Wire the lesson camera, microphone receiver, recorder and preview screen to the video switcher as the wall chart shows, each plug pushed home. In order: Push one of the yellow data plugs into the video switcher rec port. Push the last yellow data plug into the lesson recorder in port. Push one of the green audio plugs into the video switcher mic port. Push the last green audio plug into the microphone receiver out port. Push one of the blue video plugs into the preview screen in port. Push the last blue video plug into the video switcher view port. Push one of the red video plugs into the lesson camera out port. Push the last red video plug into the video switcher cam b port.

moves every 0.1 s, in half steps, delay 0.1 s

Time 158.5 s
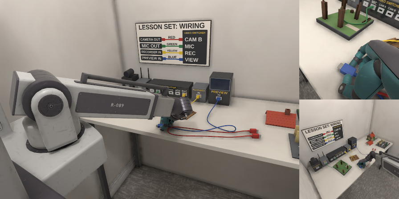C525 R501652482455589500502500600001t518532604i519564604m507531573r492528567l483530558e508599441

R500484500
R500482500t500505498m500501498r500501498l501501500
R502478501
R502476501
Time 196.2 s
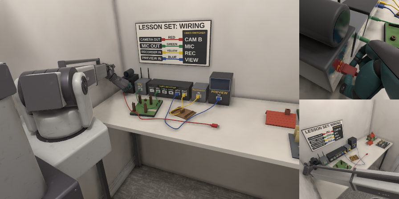C525 R446641600506586550593514465000t517533603i518563604m507533570r492529564l483531556e416591557

hold
hold
hold
R499500504
R501498496498496499500
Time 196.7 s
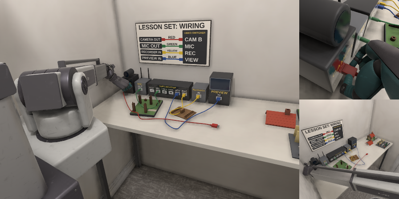C525 R446641600507586550593513465000t516533603i518563604m507533570r492529564l483531556e416591557

R499498494
R501498496
Rt501519488i504481488
hold
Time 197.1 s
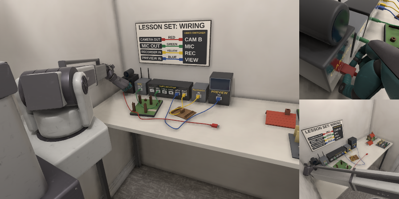C525 R446641599506586550593512467000t519533604i519563604m507533570r492529564l483531556e416591555

R499498497
hold
Rt501516492i503485491
R501498498t500505497i501495497
R503498502t500499500i499500500r500500501
Ri498500500r500499500
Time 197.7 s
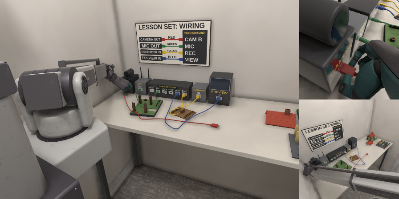C525 R446641599506587550593512466001t518533604i519564604m507533570r492529564l483531556e416591555

R503498499t500499500i499500500r500500499
R501492496t500499500i500500499r500500499
R498480492t501496501i500502500
R500464476498498499500t499494501i499505500m500500505r500500503l500499503
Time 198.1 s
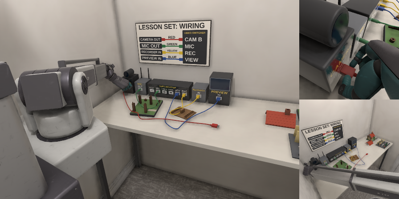C525 R446640599506587550593512467003t518531605i518565604m507533570r493529564l483531556e416590555

R502452458497494498500t499495500m500501510r499501506l500500505
R506446441493490496500t499498499i499503501m500502511l500501510
R510448435491490496500m500503510r499502509l500501509
R511460445491492496500m500501503l500500504
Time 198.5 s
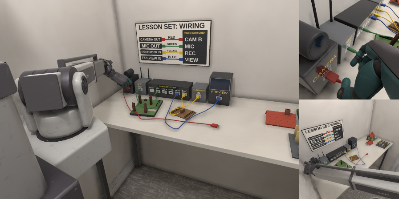C525 R446630588506588547595509471012t517525605i517570605m507534580r492530570l483531563e416582547

R507474464495494497500i500499500m499501503l500500504
R505488482497496498500m499501503r500501503l500501502
Rl500501502
Rm500501503l500501502
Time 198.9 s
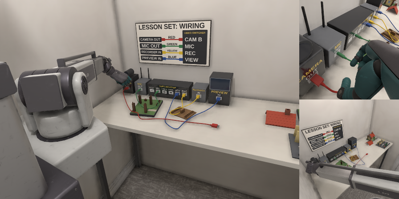C525 R447625581506590544597506475012t517526604i517570605m506535584r492531577l482531568e417576538

Rm500501502l500501503
R504500498t500498500i500502500
R511496491500504500500
R523492480500508500500
R541486465500512500500
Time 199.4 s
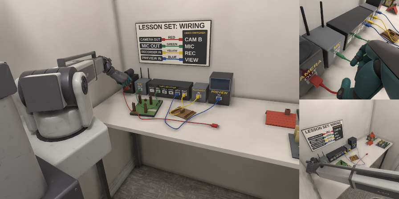C525 R448625581506590544596506474014t517524604i517571605m506536587r492531578l482532570e418576538

R556482449500516500500
R569476438498522499500
R576474431499524497500
R580476428499526497500
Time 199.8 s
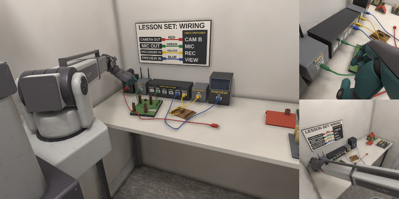C525 R459621570512590542593506462015t517524604i517571605m506536587r492532578l482532570e426573531

R581480427498526499500
R581486429497528498500
R583492431498530496500
R583500431498530496500
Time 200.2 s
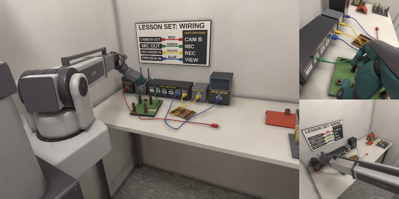C525 R477616554521590539584504445015t517524604i517572605m506536587r492532578l482532570e438569522

R584504429498532499500
R584506429498534499500
R585506432497532498500
R585506432497532498500
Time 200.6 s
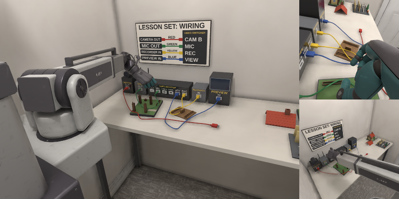C525 R495617538530590533569503427015t517524604i517572605m506536587r492532578l482532570e452570516

R586506430498532499500
R586506430498532499500
R585506432497534498500
R585508432496534499500
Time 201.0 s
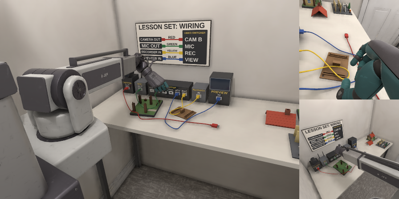C525 R513618523537590524550502413015t517524604i517572605m506536587r492532578l482532570e469571510

R584512433497532501500
R578518434498532499500
R572526436498532499500
R569534438498532499500
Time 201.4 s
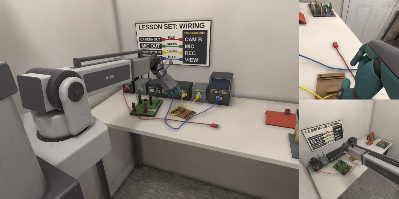C525 R531621508542590512527501404015t517524604i517572605m506536587r492532578l482532570e487573506

R566542438498532499500
R563544439500534500500
R562546440500534500500
R562546440498532499500
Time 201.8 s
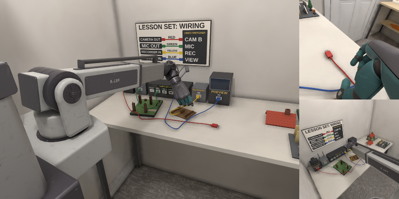C525 R545629493543590502503501400015t517524604i517572605m506536587r492532578l482532570e504581501

R562546440498532499500
R559542445500530500500
R550536451500526500500
R536526464500518500500
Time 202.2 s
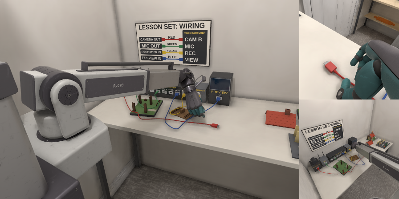C525 R559639480543590491479500402015t517524604i517572605m506536587r492532578l482532570e522590495

R523516477500512500500
R511506491
R504502498
hold
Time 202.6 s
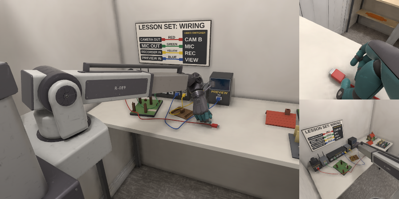C525 R564643474542590487469501405015t517524604i517572605m506536587r492532578l482532570e530593492

hold
R507506500
R513512499499502502500
R517520500
R520526499500502500500
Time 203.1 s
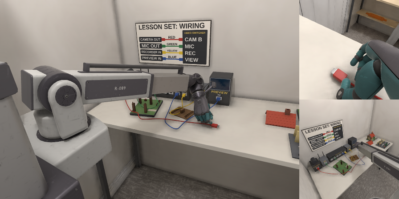C525 R565645474541590486469500405015t517524604i517572605m506536587r492532578l482532570e532595492

R516528498
R507526500500502500500
R503518499
R502512501
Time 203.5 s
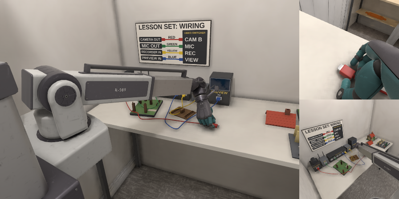C525 R568650474541590486467500405015t517524604i517572605m506536587r492532578l482532570e535600493

hold
hold
Rt500502500i500499501
Rt500505499i500496500
Rt500505500
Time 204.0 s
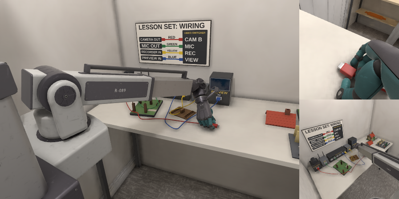C525 R568651474541590486467500406015t518524604i518571605m506536587r492532578l482532570e535601493

Rt500504500i500495500
R502504501i500496500
Ri500496500
Rt500502500i501496500
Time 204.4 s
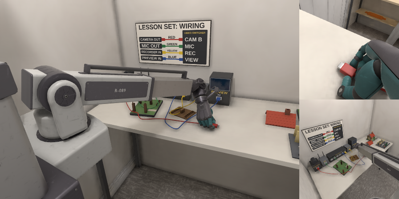C525 R568651474541590486467500406008t518529604i518567605m506536587r492532578l482532570e535601493

Rt500503500i501496500
Rt500502500i500500501
R502498501t500504498i500495498m500499498r500499498l500500499
R502494501t500510495i501489494m500498496r500499496l501499497
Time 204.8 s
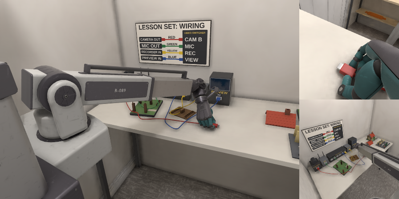C525 R568651474541590486467500406005t518530604i519564605m506536587r492532578l482532570e535601493

R502488501t501512494i502487492m500498496l501499496
R500482500t501508497i502492496m500498496r500499496l502499496
R500478500t501505497i501496498m500498496r500499496l502500496
R500474500m501499496r500499496l501500496
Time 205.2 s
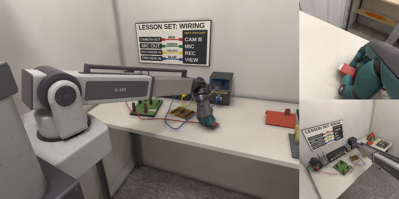C525 R568649474541590486467500406002t517531604i518562603m506534583r492530575l483531566e535599493

R502474501m501499496r500499496l501499496
R503476499i501494497m500499496r500499496l500499496
R503484499m500499496r500499496l500500496
R500494500m500499496r500499496
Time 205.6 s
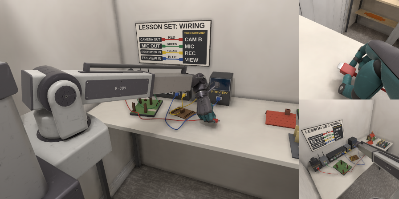C525 R568644474541590486467500406001t518532604i519564604m507533578r492529570l484530561e535594493

Rm500499496r500499496l500500498
hold
Rm500500497r500500497l501500499
R500498500
R497490498500496500500
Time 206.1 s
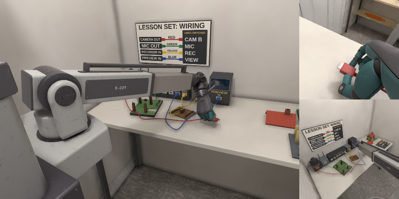C525 R568643474541590486467500406001t518532604i519564604m507531572r492528566l483530557e535593493

R489476495500490500500m500501498r500501498
R477456492500484500500
R466438486500478500500
R458426484500472500500
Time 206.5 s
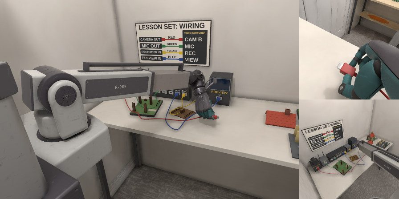C525 R566637473542590489474500403001t518532604i519564604m507532570r493529565l484531557e530588490

R454420486500468500500
R450420495500470500500t500506497i501492497r499500498
R443426505500470500500t500507496i501490495
R437432518500472500500t501509495i502489494
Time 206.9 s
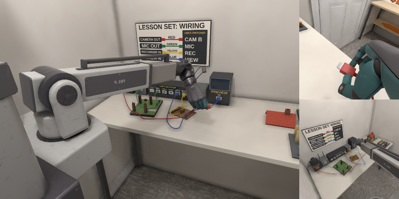C525 R555620471544590499496501400001t518532604i519564604m507532569r492529565l484531557e514573482

R433436527500474500500t501511494i503488493
R433442532500474500500t501512493i503487493l500500501
R432442533500474500500t501513493i502486493
R432442533500474500500t501516492i501484492
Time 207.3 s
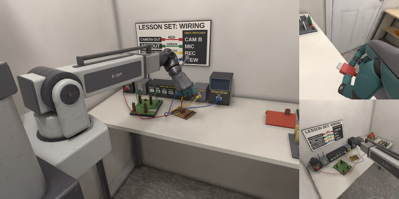C525 R541606476543590508517501401001t518532604i521563604m507532570r492529564l483531556e495561480

R430444535502474501500
R433450539502474501500
R437456544502472501500
R440470553501470503500
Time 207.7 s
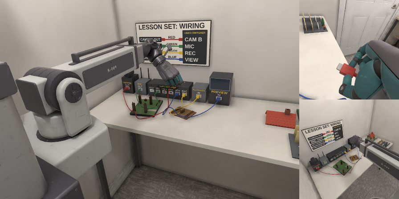C525 R525594484541590517536501407000t517532605i519562604m507532570r492529564l483531557e478551479

R443484563502468504500
R447496571502468504500
R450504575502466504500
R450508577502466504500t503516490i503485491
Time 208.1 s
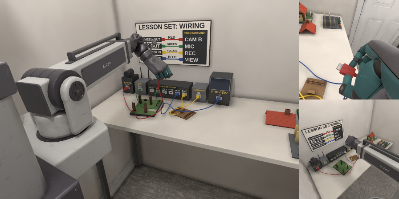C525 R512589497534590526557502418000t517532605i519562604m507532570r492529564l483531557e465547483

R451508576503466502500
R457512575502466504500
R465518570501468503500
R481532560501474503500
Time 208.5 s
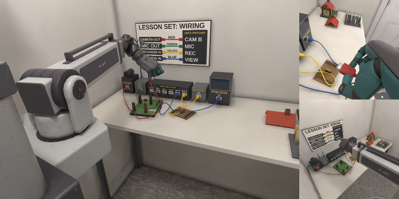C525 R500591514525591534575504434000t518532605i518562604m507532570r492529564l483531557e456548489

R500546550502478504500
R515560542502480504500
R526566537501482503500
R530570535501484503500
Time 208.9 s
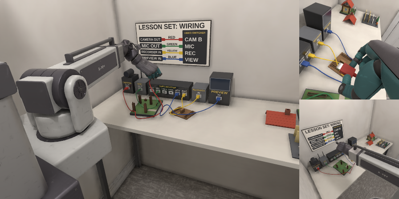C525 R498600526517591538586505449000t518532605i518562604m507532570r492529564l483531557e456554494

R533570534501486503500
R531570536501486503500
R531566536499488502500
R533560537499490502500
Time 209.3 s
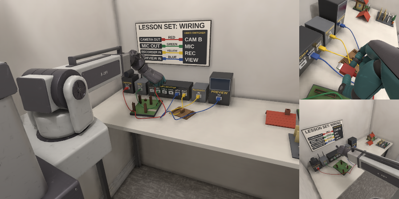C525 R503615534511591539591507459000t518532605i518562604m507532570r492529564l483531557e462566499

R535554538498494503500
R531546536498496503500
R528538533498498503500
R520528523
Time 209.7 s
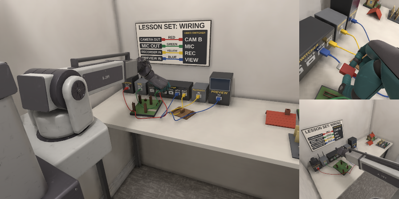C525 R510626542507592538593508464000t518532605i518562604m507532570r492529564l483531557e469575507

R513518516499500502500t501515490i502487493l501500500
R507508507t501513492i502489495
Rt500508494i501493497r500500498
Rt500508495i501494497
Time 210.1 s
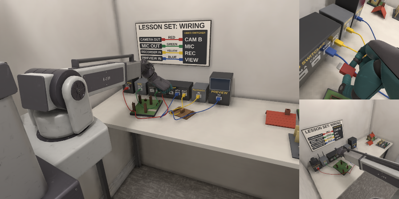C525 R512631546506593537593508464000t518532605i518562605m507532570r492529564l483531556e473579511

Ri501493497
hold
hold
R504504505
